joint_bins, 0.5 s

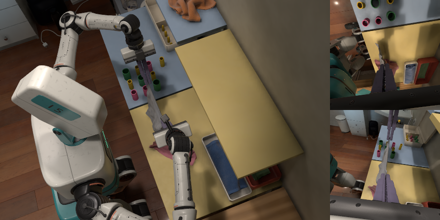R joints 105 47 -94 119 120 -49 -24, 379 10 255, 0 71 -70, 100 0 0, 3. L joints 100 71 -78 115 -60 88 -42, 379 222 254, 0 -44 -90, 100 0 0, 3. Torso joints 303. Base. Camera 267 -600 1515, 9 46 -88, 93 -35 -9

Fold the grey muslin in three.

128 127 128 128 128 128 129 0 128 129 129 127 129 130 127 12 128 128 128 128
